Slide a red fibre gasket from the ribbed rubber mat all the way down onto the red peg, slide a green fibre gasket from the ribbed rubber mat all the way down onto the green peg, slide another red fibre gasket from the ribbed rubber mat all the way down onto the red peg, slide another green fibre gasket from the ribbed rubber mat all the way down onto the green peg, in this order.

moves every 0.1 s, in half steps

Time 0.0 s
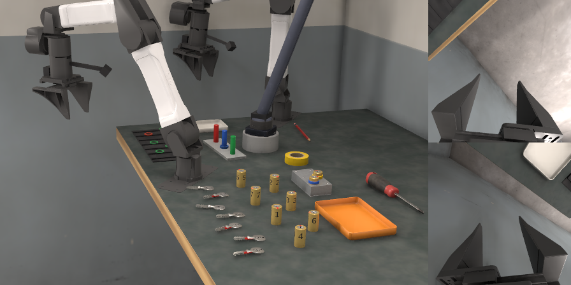C518 R496629810502600499455500411075 L413631701502600499455501411075

hold
L506500503500498500500
L517498510500494500460
L536498516500488502500
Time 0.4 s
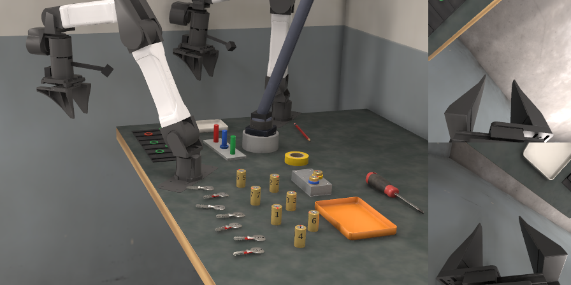C518 R496629810502600499455500411075 L414631702503600499456501410053

L557498526500482502500
L581498535502476502500
L595496541500472502500
L606496542500470502500
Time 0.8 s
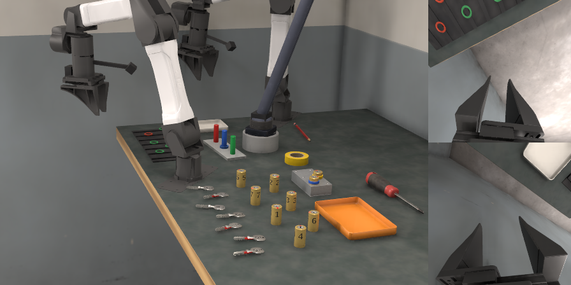C518 R496629810502600499455500411075 L430630709502600500471501404035

L612498543500470502500
L612504541500470502500
L612512541498470502500
L610522544498468502500
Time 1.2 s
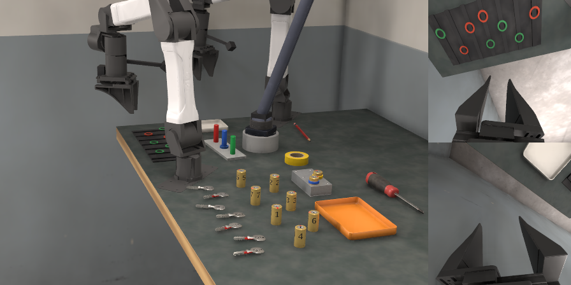C518 R496629810502600499455500411075 L448631716501600501487501401035

L608534546500468502500
L602544545500470502500
L591550538498470502500
L574550530498474502500
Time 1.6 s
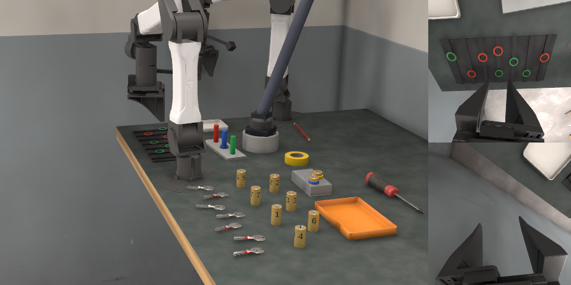C518 R496629810502600499455500411075 L469640725501600500510500400035

L555546520498480502500
L534536512498488502500
L515524506
L504516504
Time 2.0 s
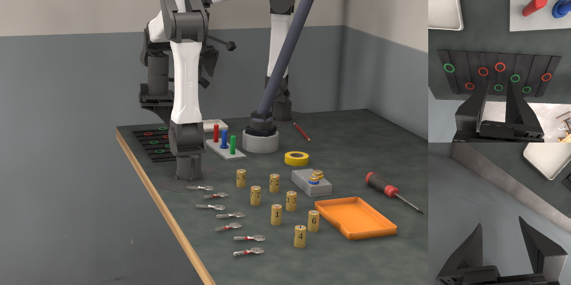C518 R496629810502600499455500411075 L475645728500600500517500401035

hold
hold
hold
L504512500500500498500
L508520501
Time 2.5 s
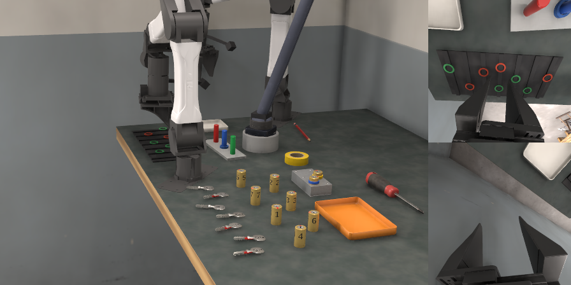C518 R496629810502600499455500411075 L475646728500600500517500401035

L514530500500500496500
L514536500
L512538501502500496500
L508536501
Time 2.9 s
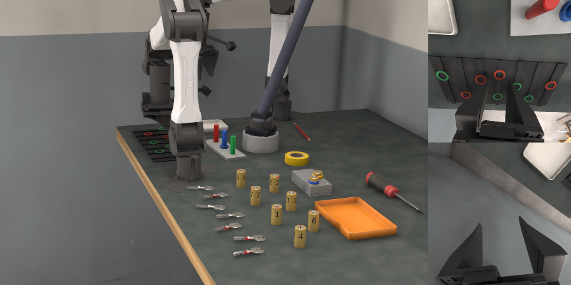C518 R496629810502600499455500411075 L477651728502600500517500401035

L506528499
L504518500
L502510500
hold
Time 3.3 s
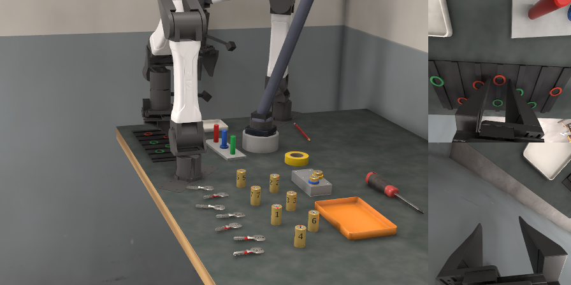C518 R496629810502600499455500411075 L477655729503600501517501401035

hold
hold
L504504500500500500497
hold
